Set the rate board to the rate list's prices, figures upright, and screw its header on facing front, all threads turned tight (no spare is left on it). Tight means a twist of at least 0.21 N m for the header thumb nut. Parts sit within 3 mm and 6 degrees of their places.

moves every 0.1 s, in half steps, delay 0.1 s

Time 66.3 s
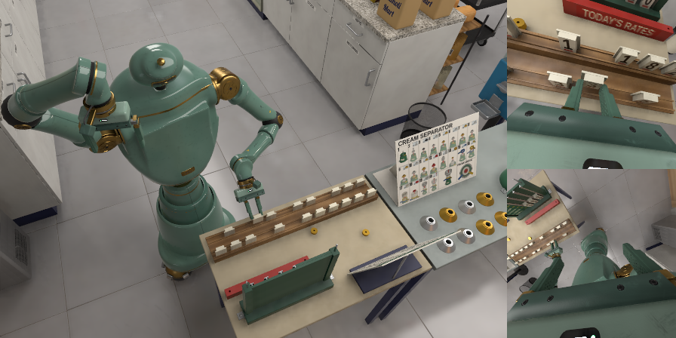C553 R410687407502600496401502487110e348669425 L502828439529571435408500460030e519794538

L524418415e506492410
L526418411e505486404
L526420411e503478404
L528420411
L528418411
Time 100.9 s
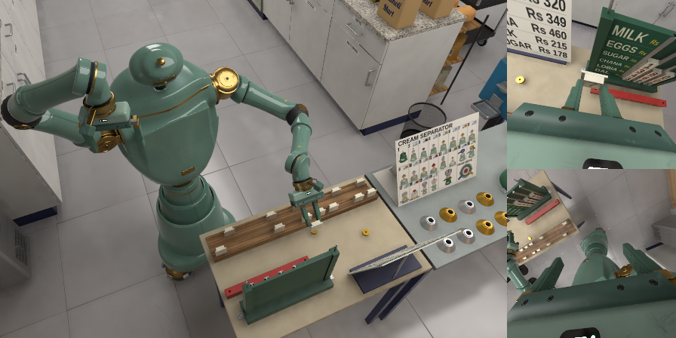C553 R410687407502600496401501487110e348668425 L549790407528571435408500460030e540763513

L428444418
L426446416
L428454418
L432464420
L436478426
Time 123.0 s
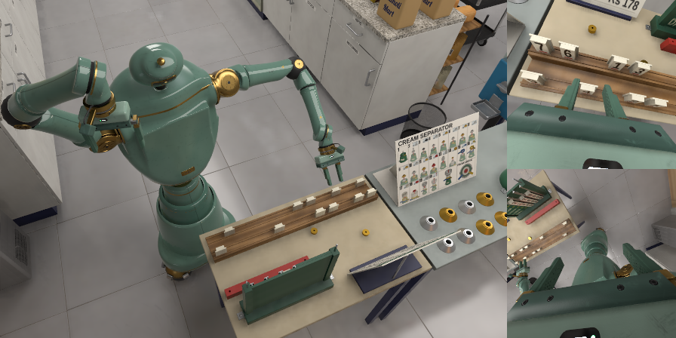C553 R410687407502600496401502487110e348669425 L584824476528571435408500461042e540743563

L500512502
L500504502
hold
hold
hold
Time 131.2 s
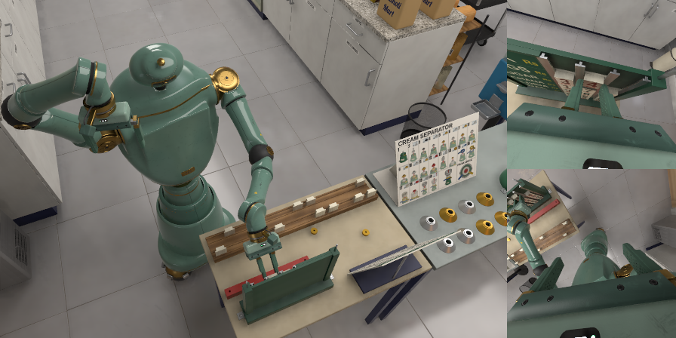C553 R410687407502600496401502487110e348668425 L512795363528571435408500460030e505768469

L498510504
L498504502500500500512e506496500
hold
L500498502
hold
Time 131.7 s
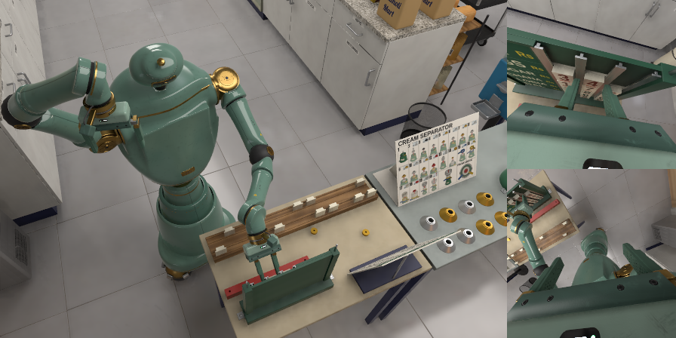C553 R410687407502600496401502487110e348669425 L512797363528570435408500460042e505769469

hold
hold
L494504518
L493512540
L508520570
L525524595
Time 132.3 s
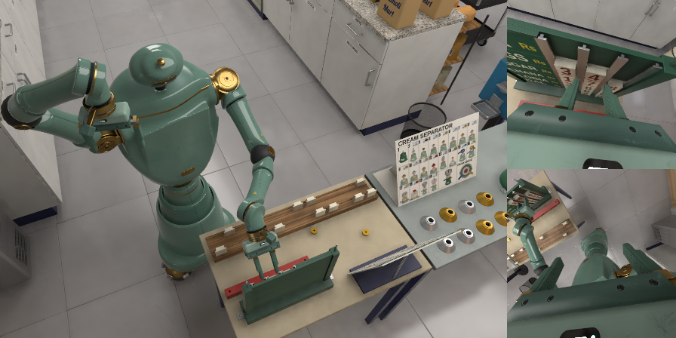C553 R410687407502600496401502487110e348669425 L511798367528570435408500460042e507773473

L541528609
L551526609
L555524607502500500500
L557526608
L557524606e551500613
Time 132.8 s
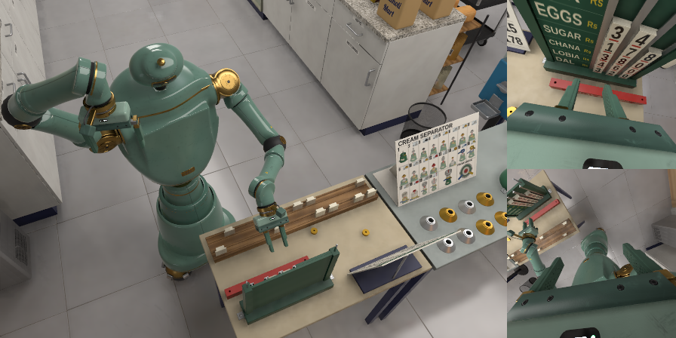C553 R410687407502600496401502487110e348669425 L522804395529570435408500460042e520785499

L559524610
L557524608
L555524609
L557524608
L557524606
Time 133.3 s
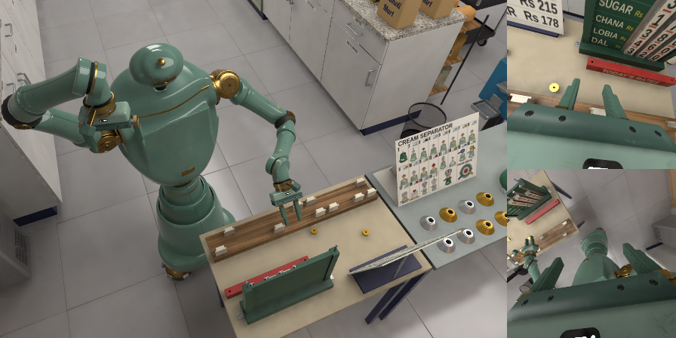C553 R410687407502600496401502487110e348669425 L536810422529570435408501460042e531782531

L557524610
L555524609
L557524606
L553528597
L536540567
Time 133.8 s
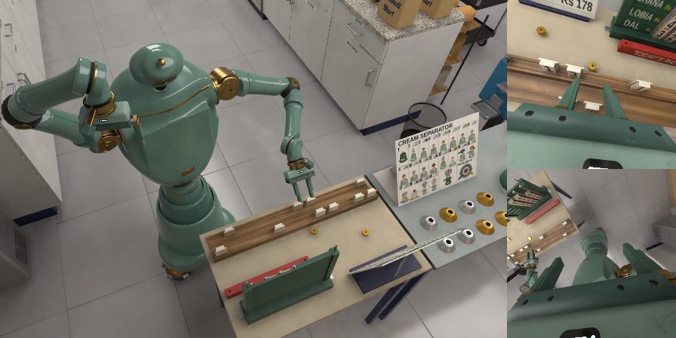C553 R410687407502600496401502487110e348669425 L552817455529570435408501461042e536761561

L519552535
L506544514
L500528506
L498512502
L500504500
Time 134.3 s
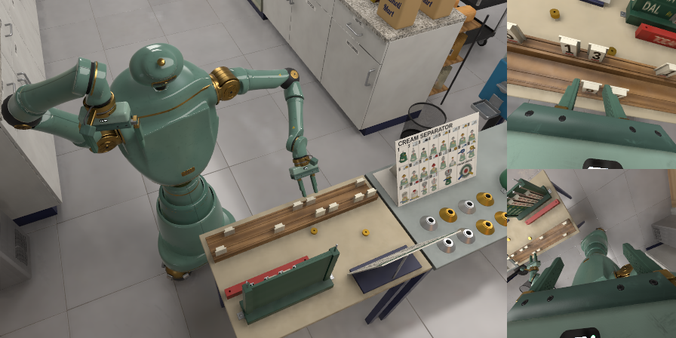C553 R410687407502600496401502487110e348669425 L557828465528570435408501461042e535758566

hold
hold
hold
L498516500
L498532500
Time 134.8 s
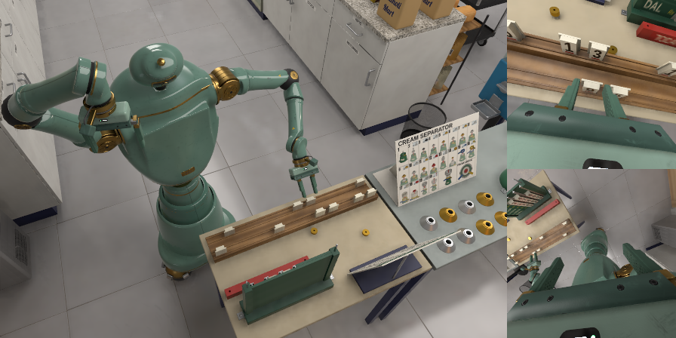C553 R410687407502600496401502487110e348669425 L557829465529570435408501461042e535758565

L498538500
L498534502
L498520502
hold
hold
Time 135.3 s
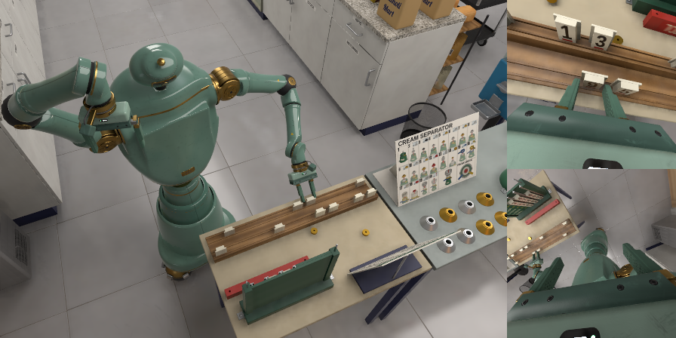C553 R410687407502600496401502487110e348669425 L557837465528570435408501461042e532765564

L500498500500500500477
hold
hold
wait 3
L500478500
L496456494
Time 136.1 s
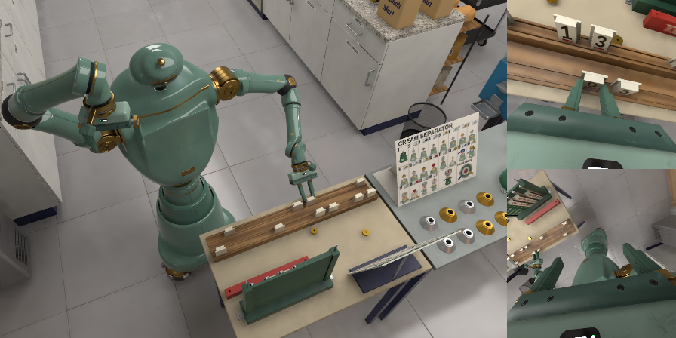C553 R410687407502600496401502487110e348669425 L557837465528570435408501461030e532765564

L481436469
L466422439
L454426415
L445432403
L443436400e499560408
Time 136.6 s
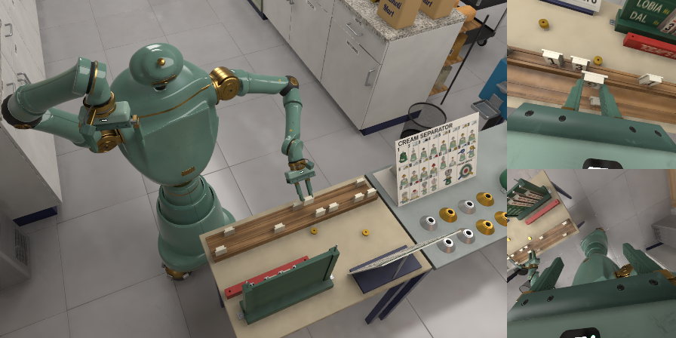C553 R410687407502600496401502487110e348668425 L552822456529570435408501461030e535766559

L445438401
L443436400
L443436400
L445436399
L445436399
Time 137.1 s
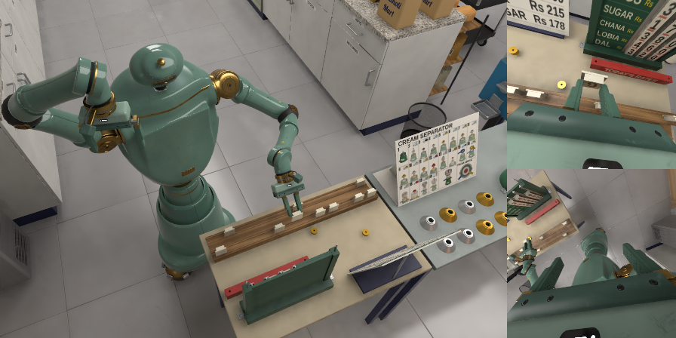C553 R410687407502600496401501487110e349669425 L536803425529570435408500460030e533780529

L445438401
L445436401
L445436401
L443436402
L445438401
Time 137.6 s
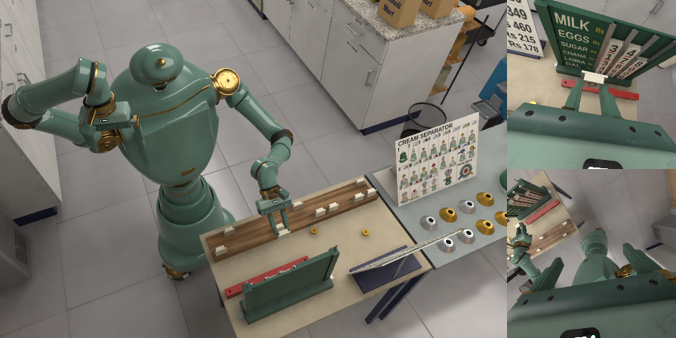C553 R410687407502600496401501487110e349668425 L521786396528571435408500460030e524777494

L447444403
L449458407
L450472411
L454484417e446446441
L462496427
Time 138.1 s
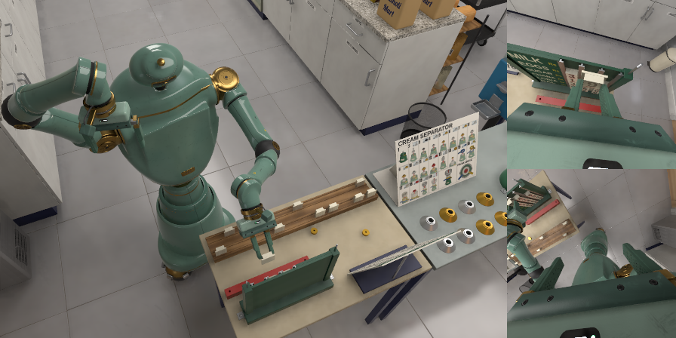C553 R410687407502600496401501487110e349669425 L508774372528571436408500460030e508763468

L477508455
L492516482
L502516498
hold
hold
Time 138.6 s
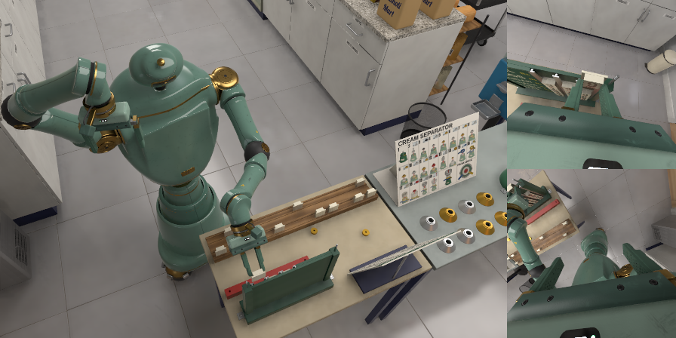C553 R410687407502600496401502487110e349669425 L501775358528571435408500460030e501757461

L500500500
hold
L500500500
hold
L500506500
L502512498
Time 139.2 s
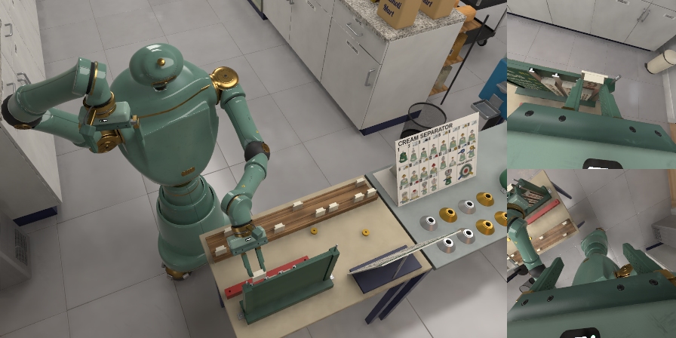C553 R410687407502600496401502487110e348669425 L501776358528571435408500460030e501757461

L502520498
L500528500
L498544500
L500556502
L500560502
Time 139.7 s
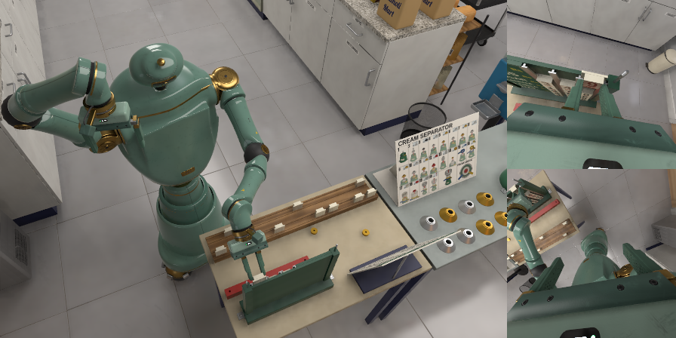C553 R410687407502600496401502487110e348669425 L501783358528571435408500460030e500760462

L500556502
L498542502
L498526502
L500510502
L500502502500500500512
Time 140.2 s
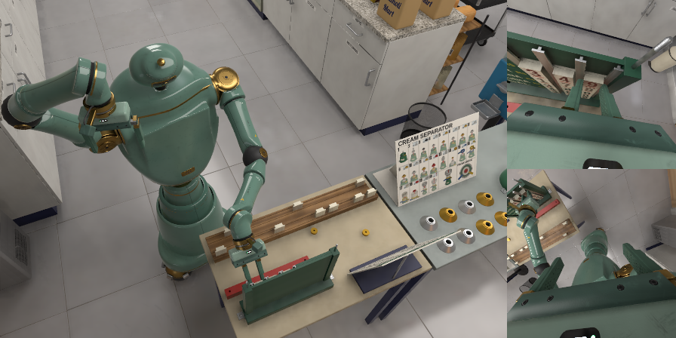C553 R410687407502600496401502487110e348669425 L501796358528571435408500460030e499765464

hold
hold
hold
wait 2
L490504516
L481512537e519528523
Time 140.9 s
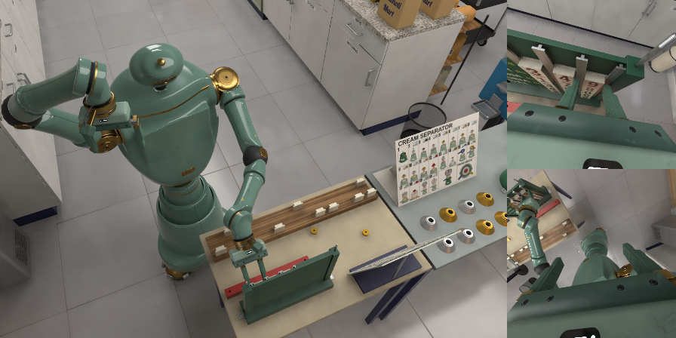C553 R410687407502600496401502487110e349669425 L501797358528571435408500460042e499765464

L466526563e523548539
L450536581
L438540590
L432540590
L431544592e487562552
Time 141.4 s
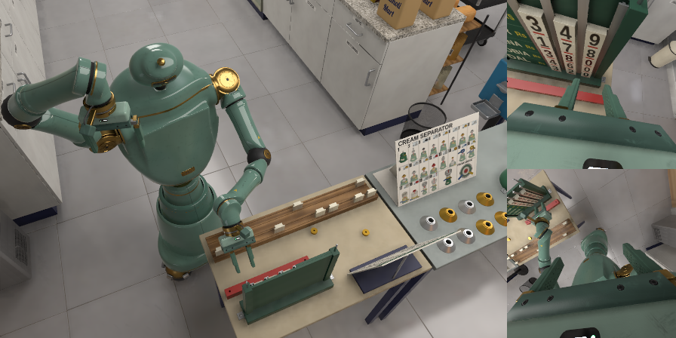C553 R410687407502600496401502487110e348668425 L490804375528570435408500460042e503780476

L431544592
L433542592
L434544590
L448546569e479536545
L465548545e491522530
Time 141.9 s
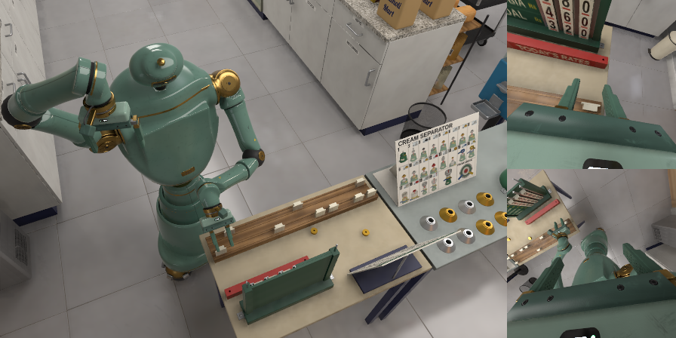C553 R410687407502600496401502487110e348669425 L471815400528570435408500460042e497796491

L485536522e496512518
L496520508e498504508
L500510502e500500502
hold
hold
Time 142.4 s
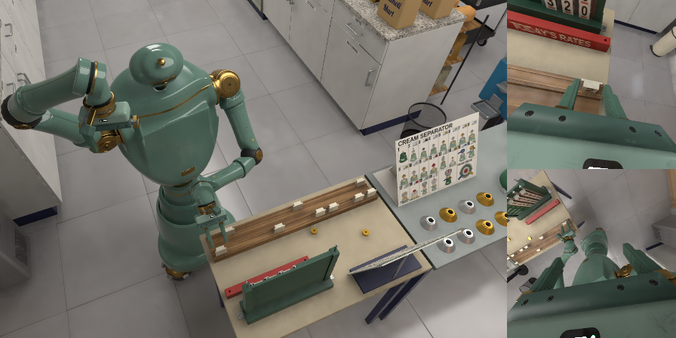C553 R410687407502600496401502487110e348668425 L466823406529570435408500460042e496799495

hold
L498516500
L498532500
L500538502
L500534502500500502500
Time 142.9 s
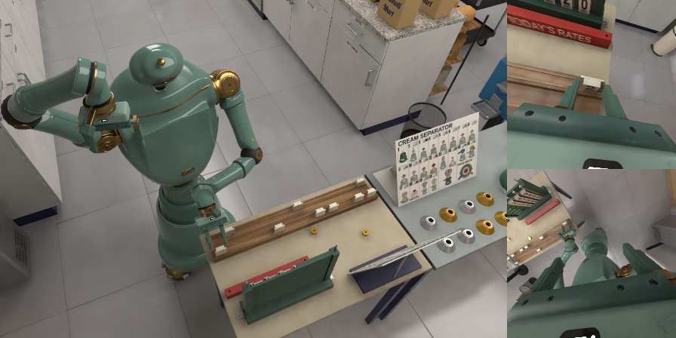C553 R410687407502600496401502487110e348668425 L466826406529570435408500460042e495799496

L500522502
hold
hold
L498498500500500500477
hold
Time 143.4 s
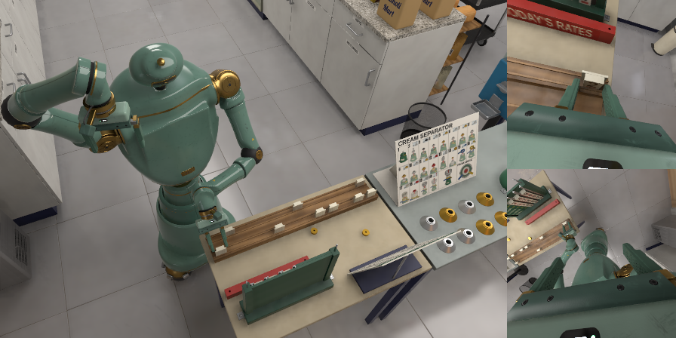C553 R410687407502600496401502487110e348668425 L466831406528570435408500460042e496800497

hold
hold
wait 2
L502480500e504496494
L506456498e504492488
L524430485e507486480
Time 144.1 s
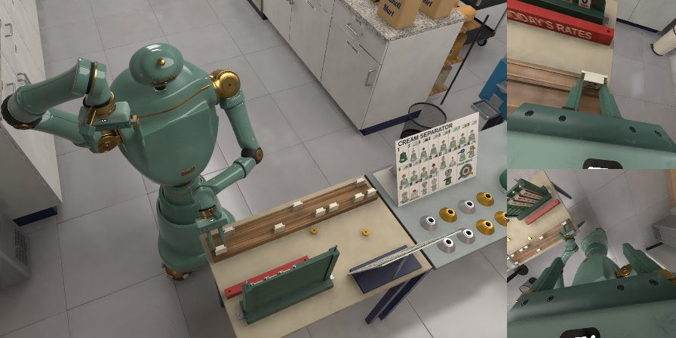C553 R410687407502600496401502487110e348669425 L466828406528570435408499460030e496800496

L543410469e515476470
L563408456e525466463
L575412450e533458459
L579414448e535452459
L579412448e533448459
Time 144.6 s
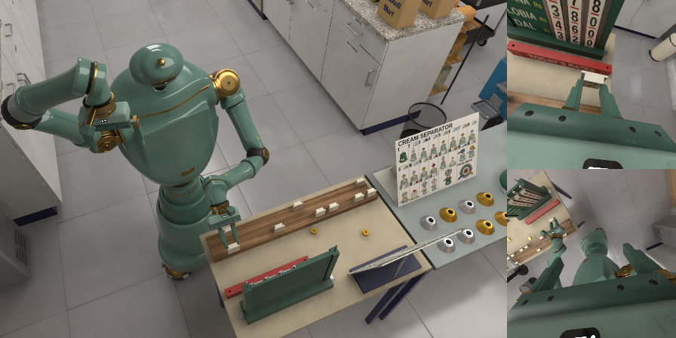C553 R410687407502600496401502487110e348669425 L479808397528571435408499460030e502792489

L579414448e531444461
L579414450e529440461
L581412448e527434461
L581416448e523432463
L581430446e519434467
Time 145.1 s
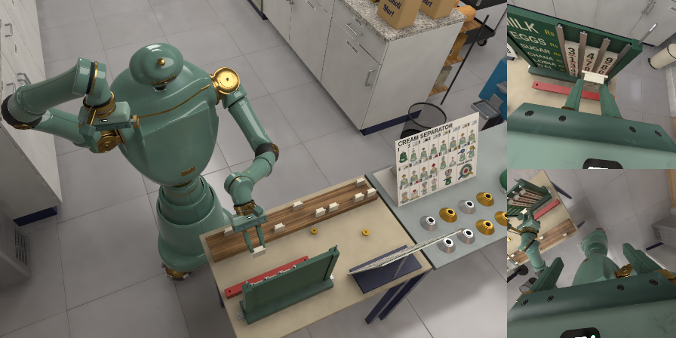C553 R410687407502600496401502487110e348668425 L502785382528571435409499460030e510776478

L579450448e515440474
L573472452498500498500e509450480
L563490460
L537506477
L512514492
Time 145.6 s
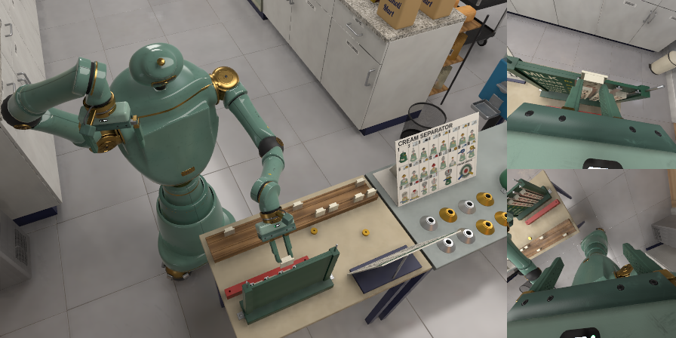C553 R410687407502600496401502487110e348668425 L523774368528571435408499460030e514760471

L500512500
L498506502
hold
hold
hold
L498506500
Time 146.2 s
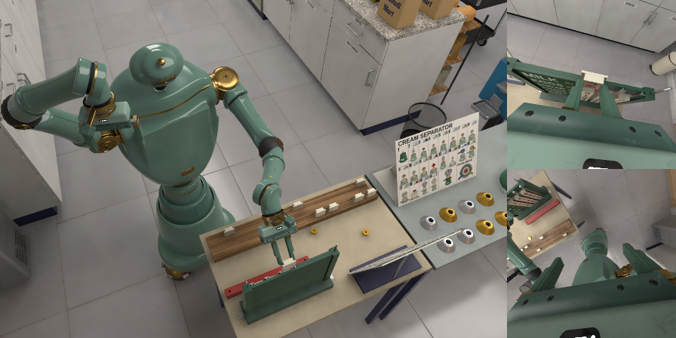C553 R410687407502600496401502487110e348668425 L524776368528571435408500460030e513761471

L498516500
L500524500
L500530502
L500532502
L498532502
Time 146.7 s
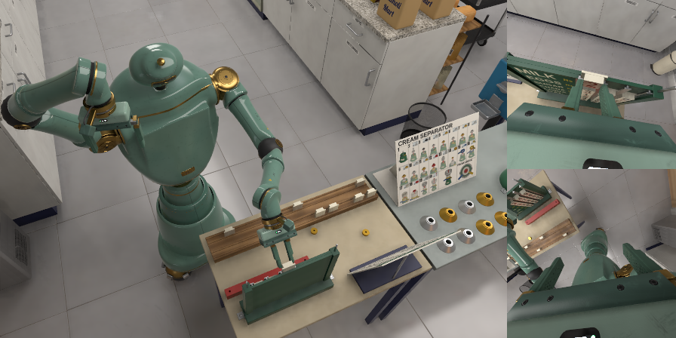C553 R410687407502600496401502487110e348668425 L524782367528570435408500460030e513763472

L498526502
L498522502
L500512502
L500502502500500502512
L500500502
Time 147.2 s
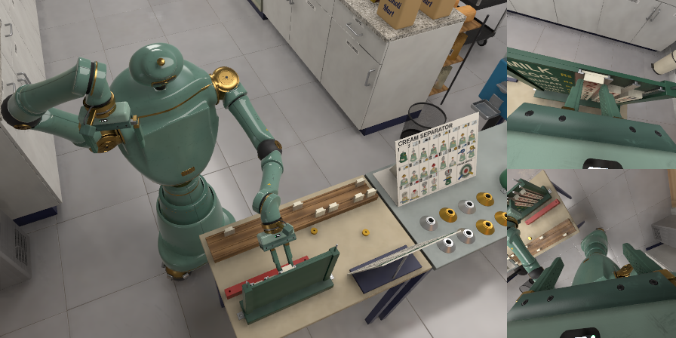C553 R410687407502600496401502487110e348668425 L523788367528570435408500460030e512766473

hold
hold
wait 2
L492504518
L489514542500500498500
L490532572
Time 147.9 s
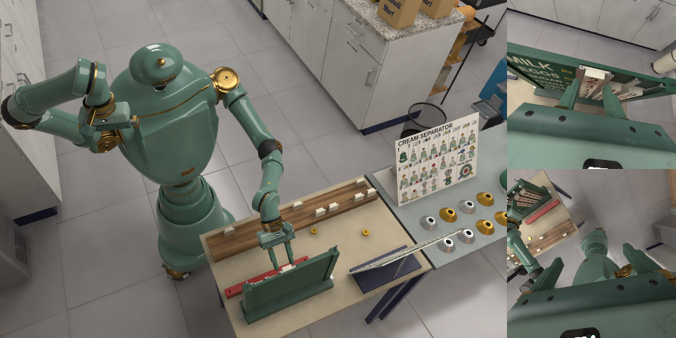C553 R410687407502600496401502487110e348668425 L523789370528571435408499460042e513767474

L493546598e536560581
L499554610e539558597
L503558612e533550603
L503560616e529542611
L503558614
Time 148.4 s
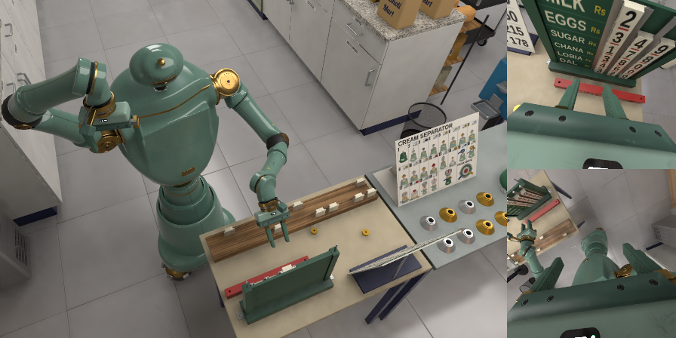C553 R410687407502600496401502487110e348669425 L522801398529570435408500460042e522783497

L503560616
L503560612
L503560596
L502558574502500500500
L501546542
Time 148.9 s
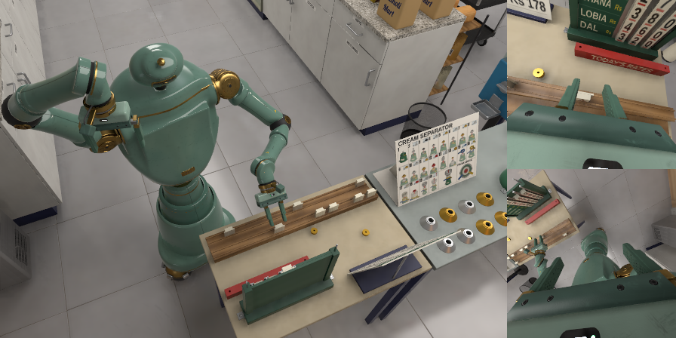C553 R410687407502600496401502487110e348669425 L522817426529570435408500460042e526788528

L500528516
L500516504
L500506500
hold
hold
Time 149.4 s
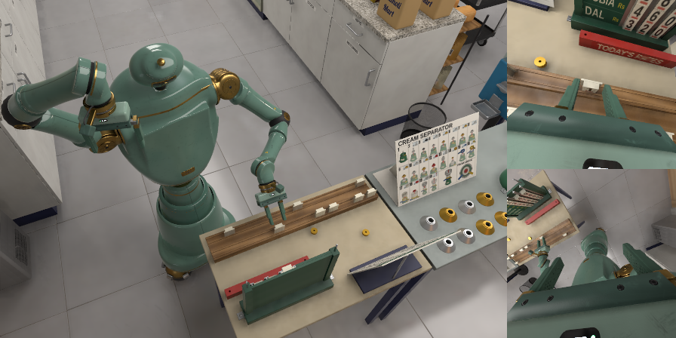C553 R410687407502600496401502487110e348669425 L522823430529570435408501460042e525788535

L498516500
L498534500
L500540502
L500536502
L500522502e498500500
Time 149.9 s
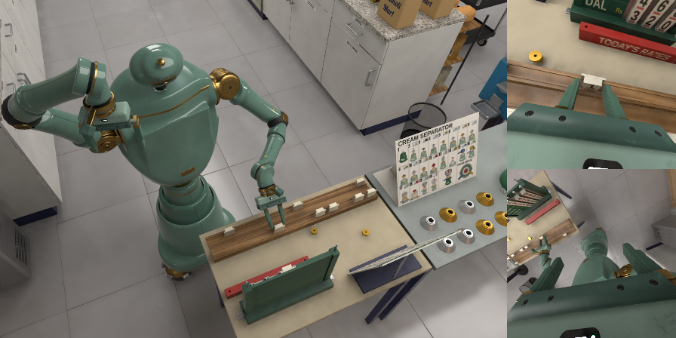C553 R410687407502600496401502487110e348669425 L522830430529571435408501460042e524790535

hold
hold
hold
L500498500500500500477
hold
hold
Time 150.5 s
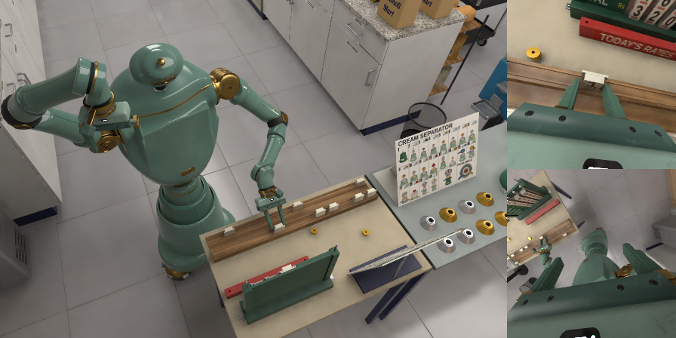C553 R410687407502600496401502487110e348668425 L522832430529570435408501460042e524790535

hold
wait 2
L498480500
L498456496
L495430474
L493414448
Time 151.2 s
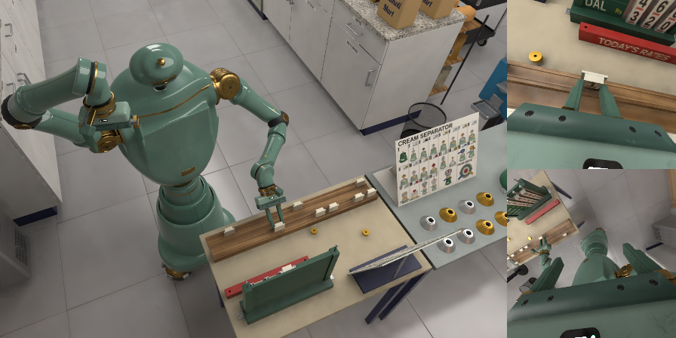C553 R410687407502600496401502487110e348668425 L522827429529570435408501460030e524789535

L488406424
L486410412
L485412408e491478386
L483412408
L483412408
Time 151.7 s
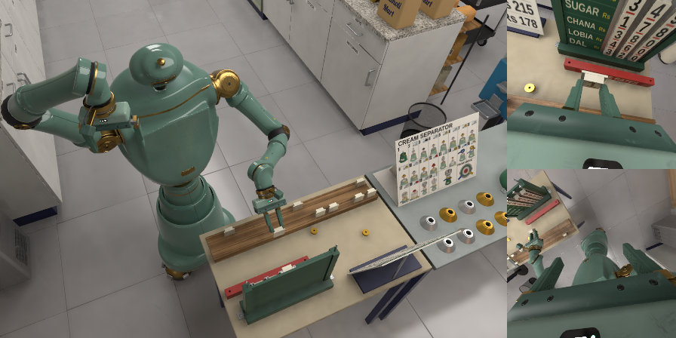C553 R410687407502600496401501487110e348668425 L519804409529571435408500460030e524787510

L486414410
L485412408
L484416410
L483430406
L485450408
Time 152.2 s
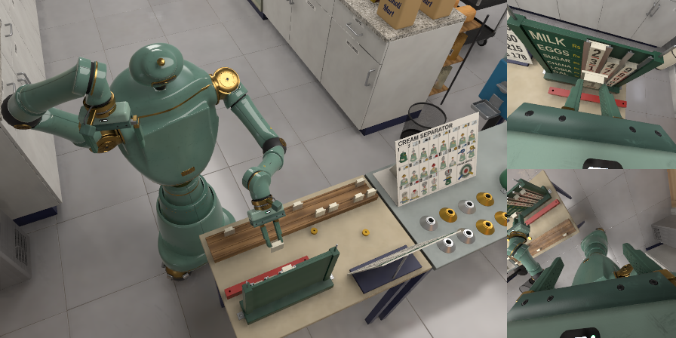C553 R410687407502600496401501487110e348668425 L516783386528571436408500460030e517773481

L486472416
L488492432
L495506460
L500512488
L502510500
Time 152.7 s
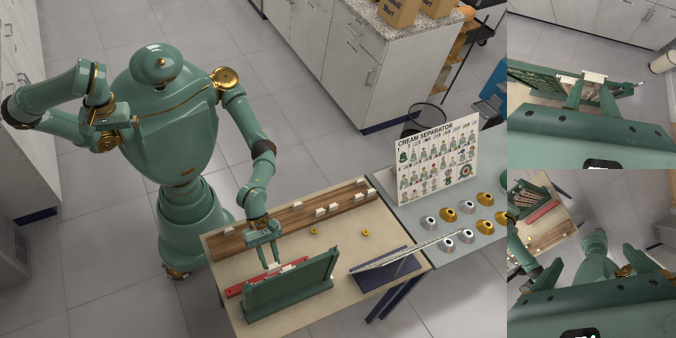C553 R410687407502600496401502487110e348668425 L512775363528571436408500460030e507759465

L502506502
hold
hold
hold
hold
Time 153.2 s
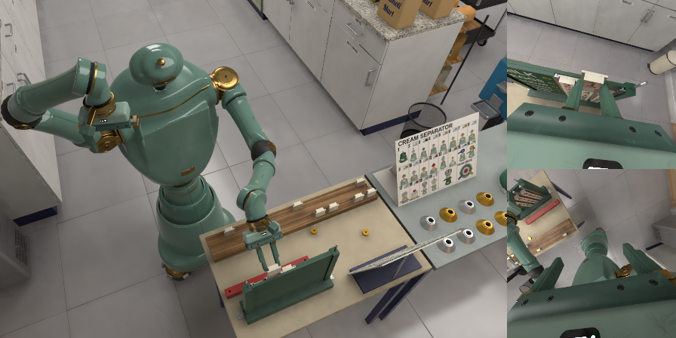C553 R410687407502600496401502487110e348668425 L512776363528571435408500460030e507760466

hold
L500506500
L500516498
L500524500
L500530502
L500532502
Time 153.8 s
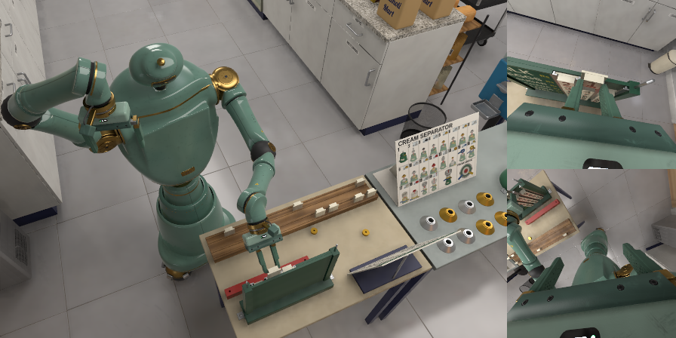C553 R410687407502600496401502487110e348668425 L512780363528571436408500460030e506761466

L500532502
L498528502e504506506
L498520502
L500510502
L500502502500500500512
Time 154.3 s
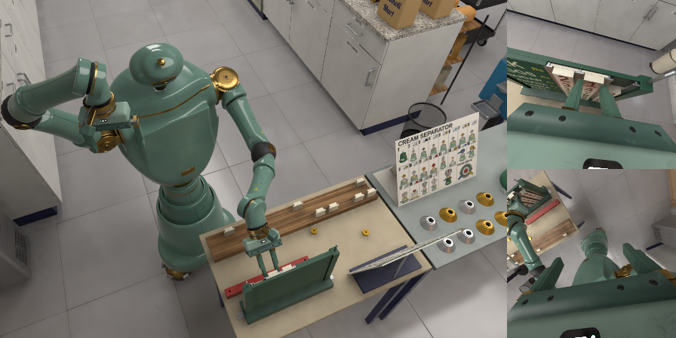C553 R410687407502600496401502487110e348668425 L512788363528571435408500460030e507764468

hold
hold
hold
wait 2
L492504516
L483512536
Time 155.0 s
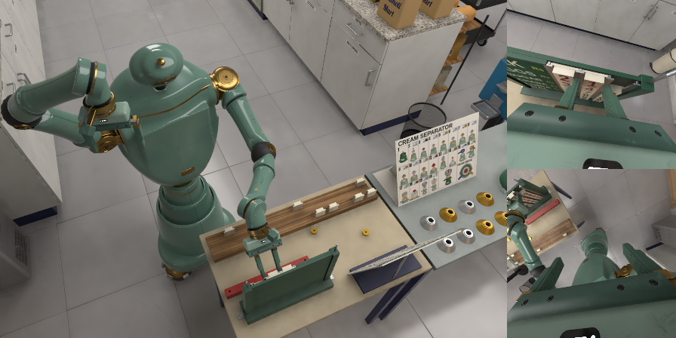C553 R410687407502600496401502487110e348668425 L512788363528571435408500460042e507764468

L470526563
L454538583
L445546596
L443548596
L441550598e498562564
